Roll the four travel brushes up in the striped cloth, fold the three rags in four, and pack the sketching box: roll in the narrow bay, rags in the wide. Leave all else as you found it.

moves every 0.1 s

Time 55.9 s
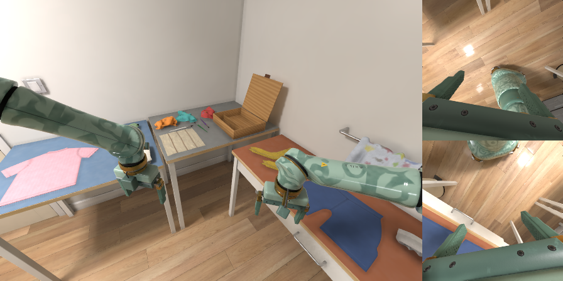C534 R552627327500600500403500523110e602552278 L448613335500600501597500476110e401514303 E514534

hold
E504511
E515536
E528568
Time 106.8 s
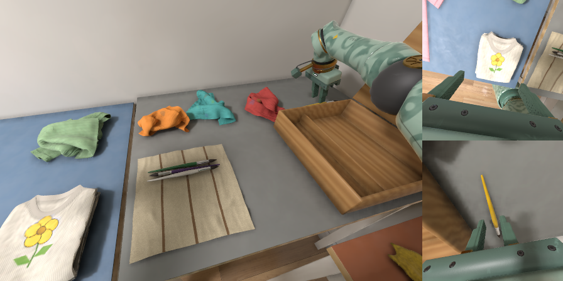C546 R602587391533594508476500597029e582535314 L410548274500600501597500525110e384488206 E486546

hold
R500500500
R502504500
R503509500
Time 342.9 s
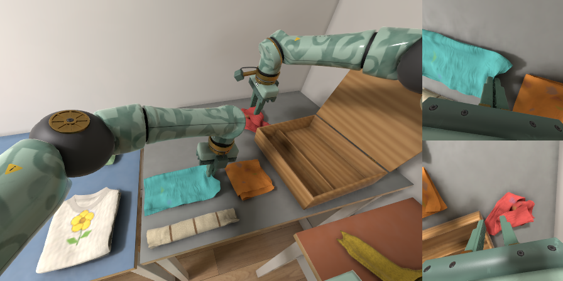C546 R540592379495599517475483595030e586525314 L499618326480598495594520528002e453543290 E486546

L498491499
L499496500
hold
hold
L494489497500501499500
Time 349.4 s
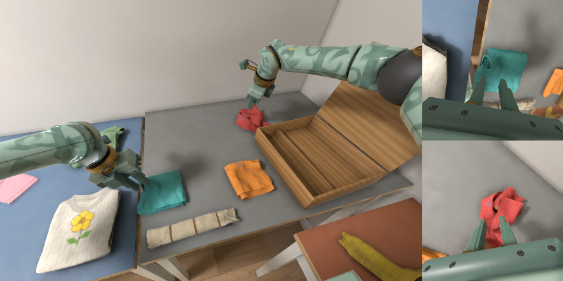C546 R540596394492594533552476582027e584532316 L449613313533594508591466524026e379549259 E486546

R501505511503517507500
R501505511503516508500 L500499500
R501505510503516509500
R501506510502516508500
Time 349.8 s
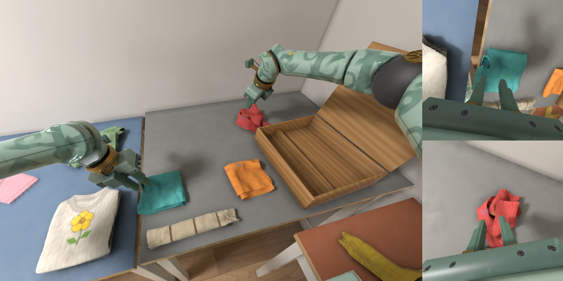C546 R540598398490592538572481566027e583534316 L449612313533594508591466524026e379548259 E486546

R501507510502516508497
R500508510502516508497
R501508510503516508500
R501508510503516508500
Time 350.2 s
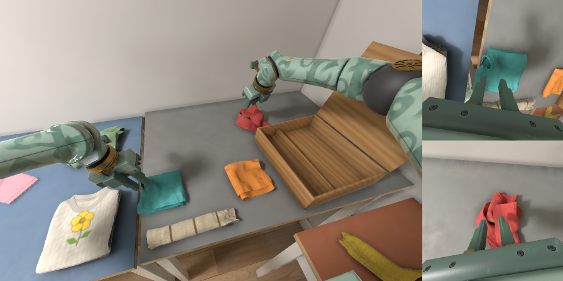C546 R540602403489589544588488547024e582538317 L449612313533594508591466524026e379549259 E486546

R501508510503516508500
R501509510502516508500
R501508509502515508500
R501505505502510505500
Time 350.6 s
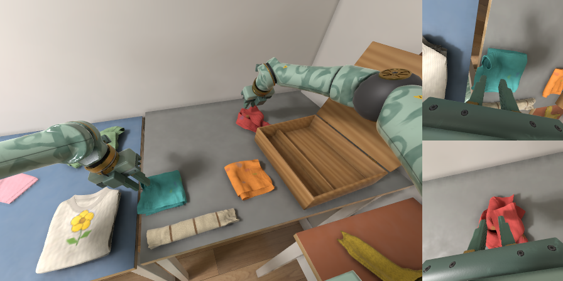C546 R541606407489587548597498526024e580542317 L449612313533594508591466524026e379548259 E486546

R501502501501504502500
hold
hold
R499506503
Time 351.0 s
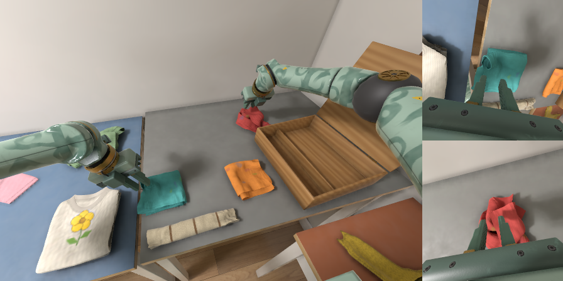C546 R541606407489587549597498525024e580542317 L449612313533594508591466524026e379549259 E486546

R497512505
R496516506
R496516506
R497514506
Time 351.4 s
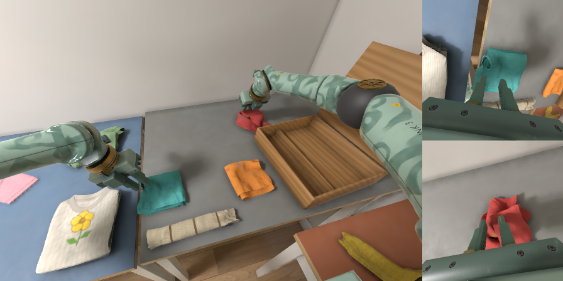C546 R539613410489587549597499525024e575547318 L449612313533594508591466524026e379549259 E486546

R498513506
R498511506
R498510505500500500497
R500506503
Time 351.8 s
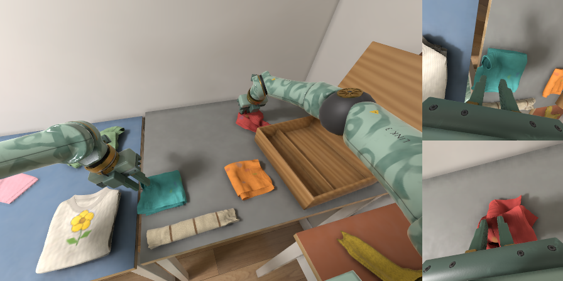C546 R538618412489587548597499525021e568552319 L449612313533594508591466524026e379548259 E486546

R501502501500500500496
R502499500
R502499499501500500495
R502499500
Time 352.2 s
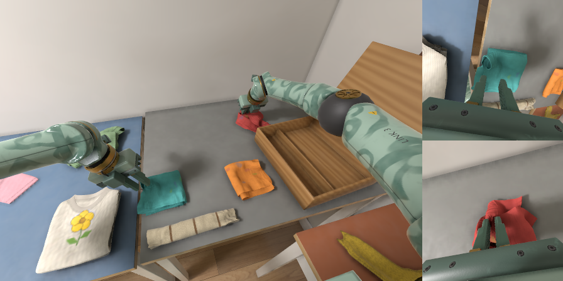C546 R539618412489586549597498525011e568552319 L449612313533594508591466524026e379548259 E486546

R502499500500500500497
hold
R501499500500500500495
R502499500
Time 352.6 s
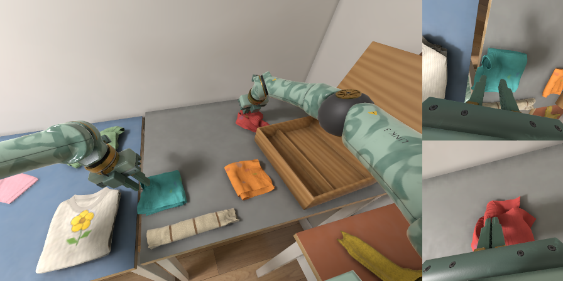C546 R540618413489587549597499525002e568553319 L449612313533594508591466524026e379549259 E486546

R502499500
hold
hold
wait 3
R501494498
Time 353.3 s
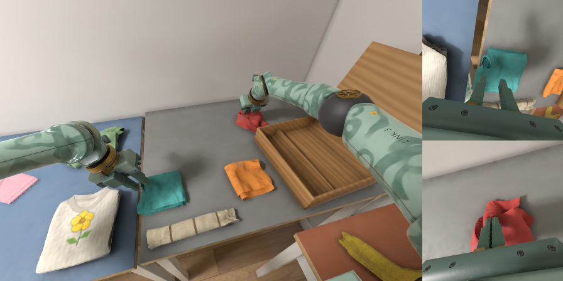C546 R540618413489587549597499525002e568553319 L449612313533594508591466524026e379549259 E486546

R502489497
R502486496
R501487496
R501487496
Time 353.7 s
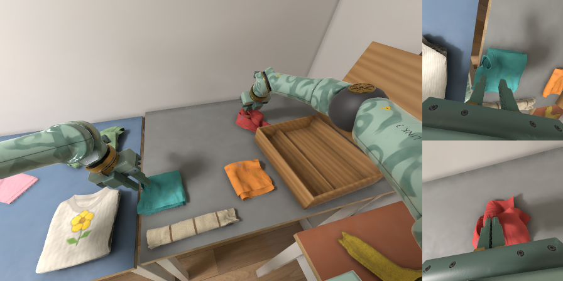C546 R541613412489586549597498525002e572549319 L449612313533594508591466524026e379549259 E486546

R501488496
R502492497
hold
hold
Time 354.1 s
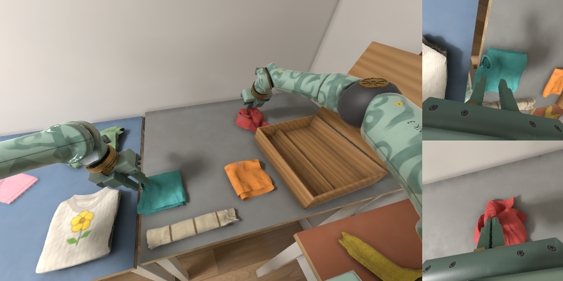C546 R541610411489587549597498525002e575546319 L449612313533594508591466524026e379549259 E486546

hold
R501487497 L501492503503505499500
R502474494 L501484507505509498500
R502467492 L501481509506511497500
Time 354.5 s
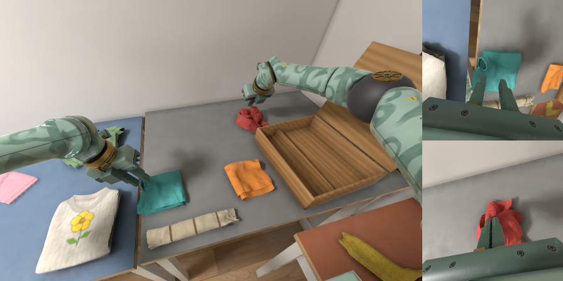C546 R542603409489586549597498525002e578543318 L450608315536593510592463515026e379548259 E486546

R502468492 L501482509506511496500
R502468492 L502483510506511496500
R502468492 L502484510506511496500
R502467491499501500500 L503485510507511496500
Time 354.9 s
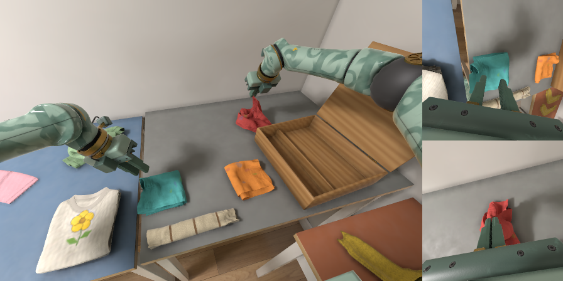C546 R542590406489586549597498525002e583535316 L450601319543590511590457496026e379547259 E486546

R501466490498502501500 L503486511508511495500
R500465489498503501500 L503486511509512495500
R500466489498503501500 L503486511509512495500
R499465488499503501500 L503487512509511495500
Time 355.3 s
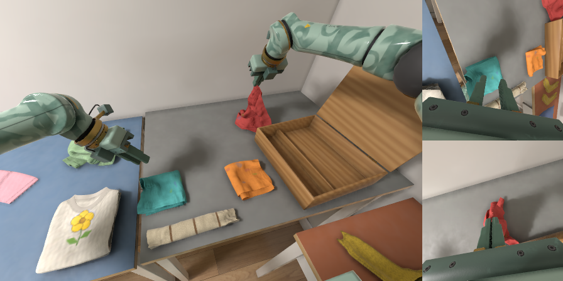C546 R543576402490588547598500521002e587527314 L452596324551585514585453475026e379549259 E486546

R498466488499503501500 L503489512509511495500
R498468488498503501500 L504489511509512495500
R497469488498503502500 L504490511509512495500
R496471488497504502500e498481495 L504491510510510495500
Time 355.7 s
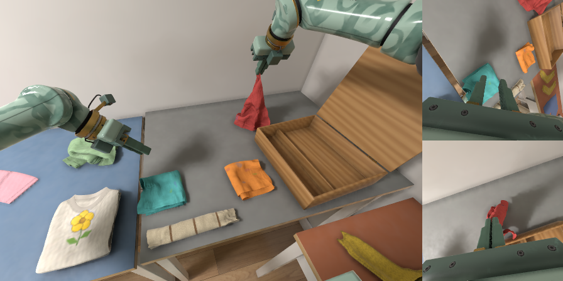C546 R542563397490588546599503516002e588520312 L453592329559579515575452456026e381552260 E486546

R496472488497505502500 L504491510510508494500
R495472488497506502500 L503492510510507494500
R494474488496507502500 L503493510510508495500
R492474489496507502500 L504493510510508495500
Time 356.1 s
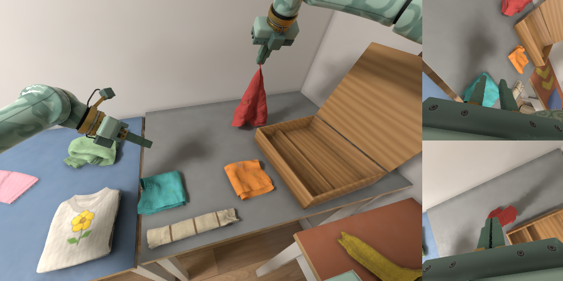C546 R539552392491590542600506507002e586514310 L454589334567572518566454440026e382555260 E486546

R491475488496507502500 L504493509510508495500
R491476488497506503500 L504493509510507494500
R491478488497506503500 L504494508510507494500
R490482487496507502500 L504495508510508495500
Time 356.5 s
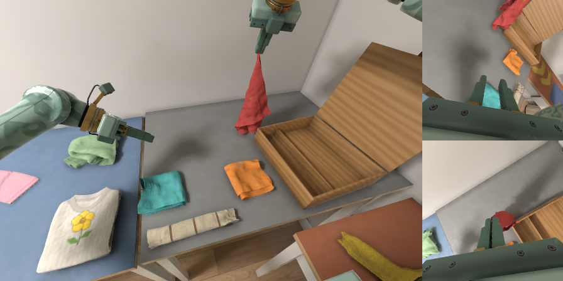C546 R535543387491592539599510498002e583508309 L456587337575563520555458427026e383560261 E486546

R489483487496507502500 L504496508510508495500
R489485487496508502500 L504496508510506495500
R488486486496508502500 L505497507510505495500
R486489485496509502500 L505497507510505496500
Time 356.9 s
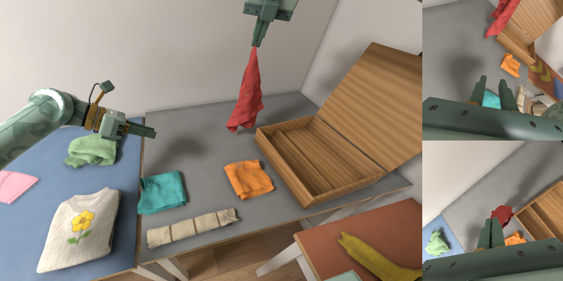C546 R530537382493594534598513486002e579504308 L458585341581555521545466417026e386564262 E486546

R484489484496509502500 L505497507510505496500
R483489484496509502500 L505497507510504495500
R483490484495509502500 L505497507510504495500
R484491485495509502500 L504498506510504496500
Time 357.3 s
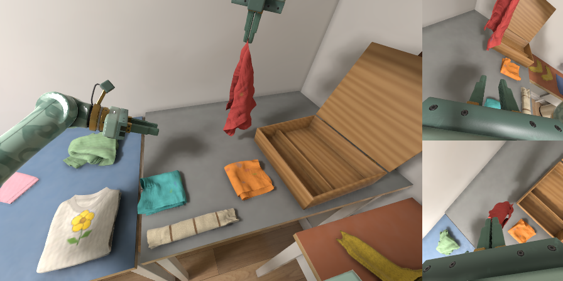C546 R523533375494596529595514472002e574500308 L460584344586546523537476410026e389568263 E486546

R485492486496509502500 L505497506510504496500
R486494487496509503500 L504498505510504495500
R486496488496509502500 L505499505510505495500
R488498490496508502500 L504500504508503496500
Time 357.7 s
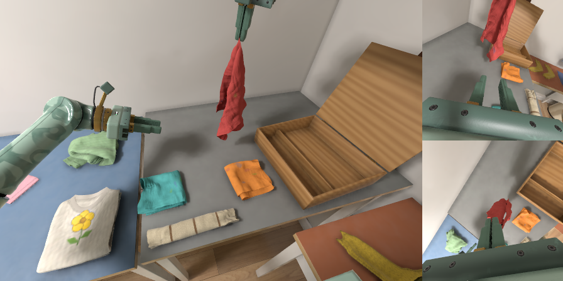C546 R517531370495597524590515459002e570498307 L462584346590537523530487405026e392573264 E486546

R489498491497506501500 L504499504506502497500
R491498491498505501500 L503499503504501498500
R491498492498504500500 L503499503504501497500
R491498493498505500500 L503500503504501497500
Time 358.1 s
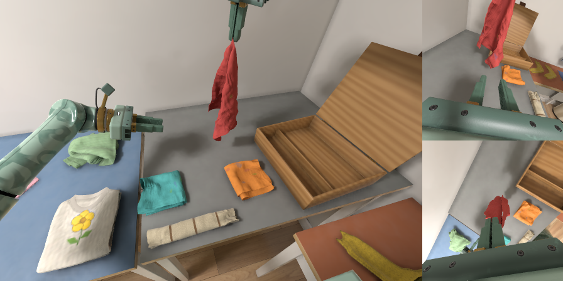C546 R513531367496598521587514452002e566497307 L463584348592532524527492404026e395575265 E486546

R491499493498505501500 L503500503505501497500e502504502
R492499494498505501500 L503499503505501497500
R493499494498504501500 L503499503505501497500
R493498495498505501500 L503499502504501497500
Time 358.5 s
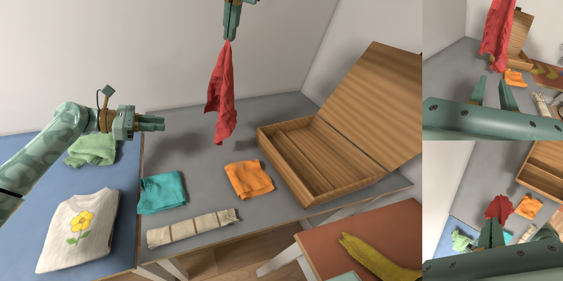C546 R510530364496598518583514446002e564497307 L464583349593527524526498403026e397576265 E486546

R494499496498504500500 L503499501504501498500
R497499498499503500500 L501499500503500499500
L500500500
hold
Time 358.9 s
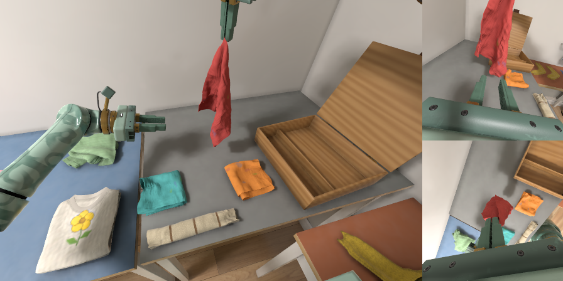C546 R509530364496598517581513443002e562496307 L465583349594524525525500403026e398578265 E486546

hold
hold
hold
hold
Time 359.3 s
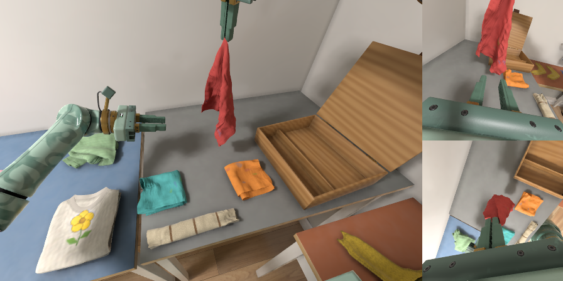C546 R509530364496598517581513443002e562496307 L465583350594524525525500403026e398578265 E486546

hold
hold
hold
hold
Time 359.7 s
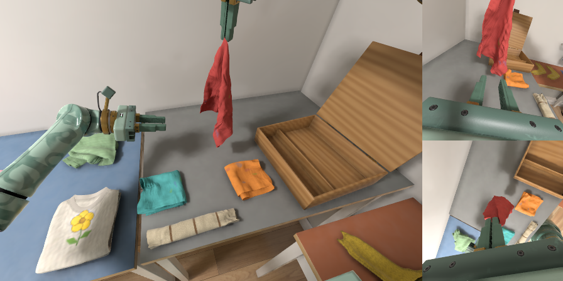C546 R509530364496598517581513443002e562496307 L465583350594524525525500403026e398578265 E486546

hold
hold
hold
hold
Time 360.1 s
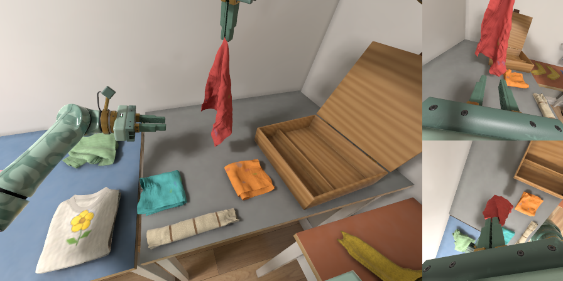C546 R509530364496598517581513443002e562496307 L465583350594524525525500403026e398578265 E486546

hold
hold
hold
hold
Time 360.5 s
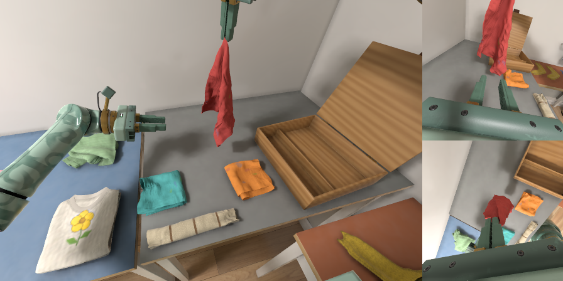C546 R509530364496598517581513443002e562496307 L465583350594524525525500403026e398578265 E486546

hold
hold
hold
hold
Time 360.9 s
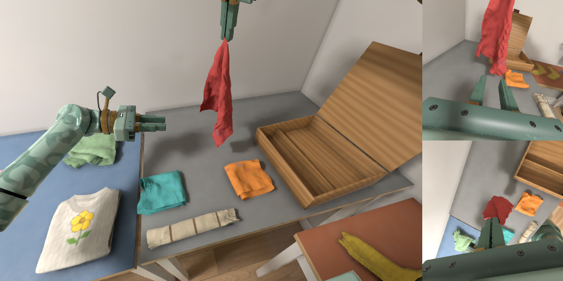C546 R509530364496598517581513443002e562496307 L465583350594524525525500403026e398578265 E486546

hold
hold
hold
hold
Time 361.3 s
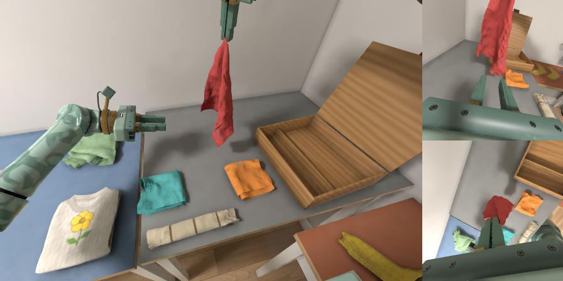C546 R509530364496598517581513443002e562496307 L465583350594524525525500403026e398578265 E486546

hold
hold
hold
hold
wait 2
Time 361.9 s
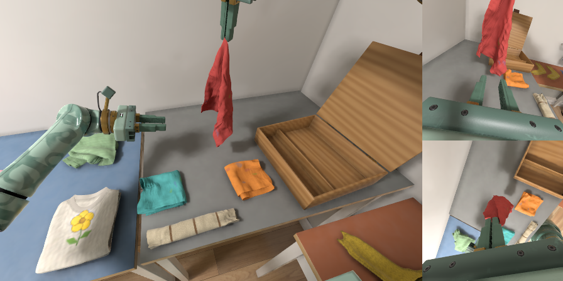C546 R509530364496598517581513443002e562496307 L465583350594524525525500403026e398578265 E486546

hold
hold
hold
hold
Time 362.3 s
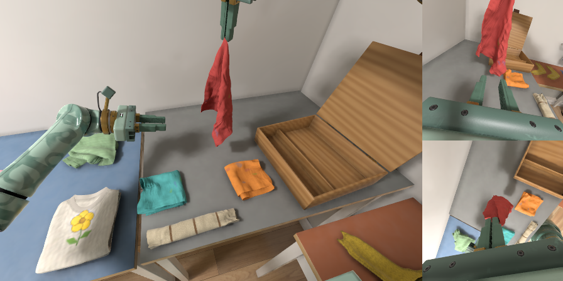C546 R509530364496598517581513443002e562496307 L465583350594524525525500403026e398578265 E486546

L507498504500494500500
L513497509500488500500
L517497511500485500500
L517498512500485500500
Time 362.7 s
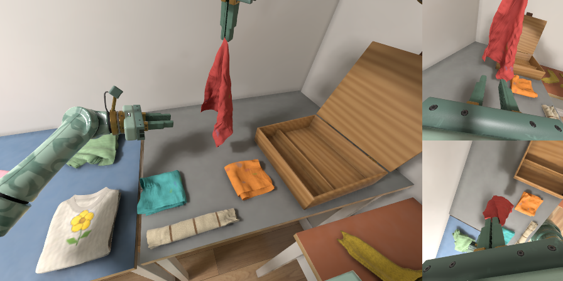C546 R509530364496598517581513443002e562496307 L470583353589525539541500409026e397579264 E486546

L517499513500485500500
R500500499 L517499513500485500503
L517499513500484500500
R500499499 L518499513500486500500
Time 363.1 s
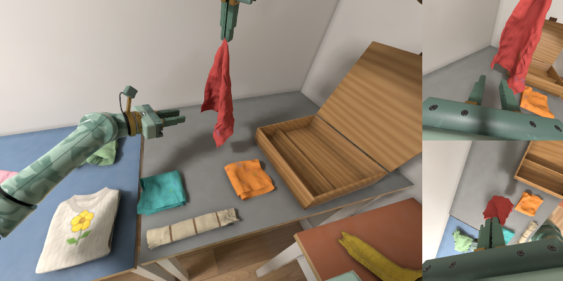C546 R509530364496598517581513443002e562496307 L477583359578525558560500420029e398579265 E486546

L520500514501491500500e509492512
L520501516
L519503516
L518504514
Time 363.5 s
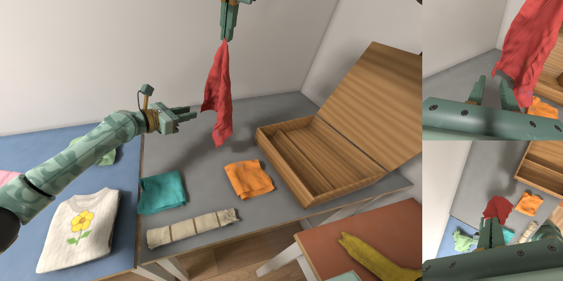C546 R509530364496598517581513443002e562496307 L485584366575524562563500423029e404577270 E486546

L515504512
L513503510
L510502508
L509502507
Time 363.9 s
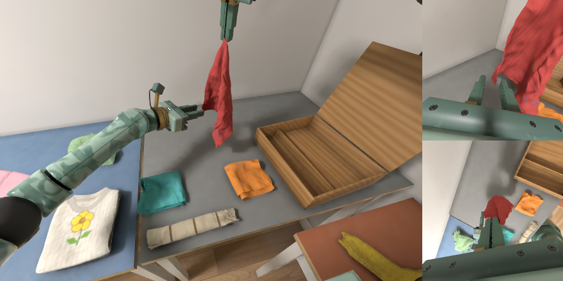C546 R509530364496598517581513443002e562496307 L490585370575524562564500423029e411577274 E486546

L507502506
L506501504
hold
L501500500
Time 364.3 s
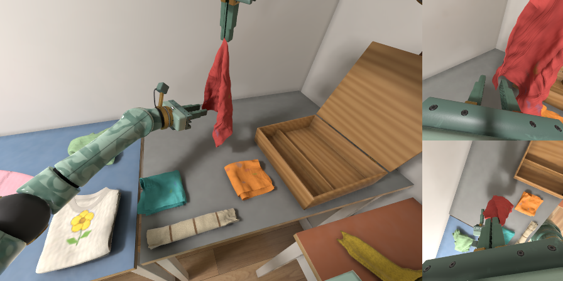C546 R509530364496598517581513443002e562497307 L492586372575524562564500423029e414577276 E486546

hold
hold
L501499499500500500490
L502500499500500500481
L502500499
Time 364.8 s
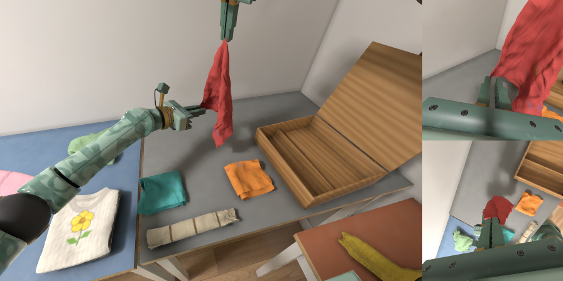C546 R509530364496598517581513443002e562497307 L493586372575524562564500423010e414577276 E486546

L502500499
hold
hold
L500499499500500500490
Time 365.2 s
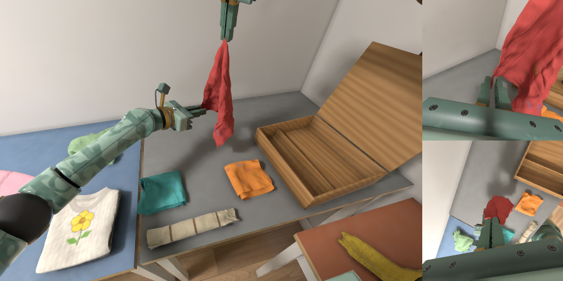C546 R509530364496598517581513443002e562497307 L493586371575524562564500423002e414578276 E486546

hold
L501499500
hold
hold
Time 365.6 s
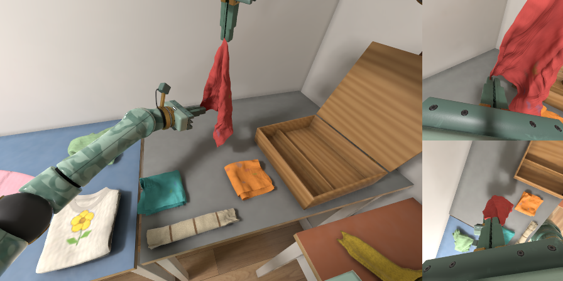C546 R509530364496598517581513443002e562496307 L493586372575524562564500423002e415577276 E486546

hold
hold
hold
hold
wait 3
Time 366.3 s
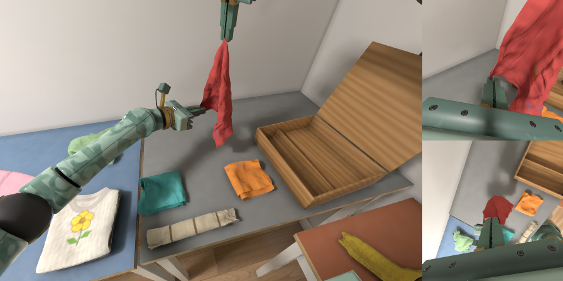C546 R509530364496598517581513443002e562496307 L493586372575524562564500423002e415577276 E486546

R502500500499496501500 L496493497497502504500
R504500500498492502500 L492485495494504508500
R504500500497491503500 L489481494493505511500
R504500500497491504500 L489482494492505511500
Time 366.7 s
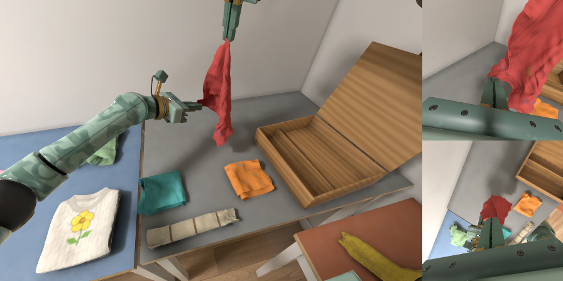C546 R510530364492599514586514451002e563497307 L490580370574537556560501420002e411570278 E486546

R504500500497490504500 L489482494492505510500
R504500500497490503500 L489483494492505510500
R504501500497491503500 L490483493493505510500
R503501500498491503500 L490483493493505511500
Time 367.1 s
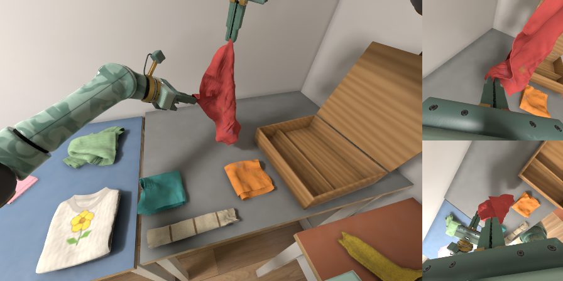C546 R511530364485599508591517463002e565499308 L486573367571553546554500416002e409558281 E486546

R504502500499491504500 L490483493493505512500
R504503500499491505500 L490482493494505512500
R504504500498491506500 L490482492494505512500
R504505500499491506500 L490482492494505512500
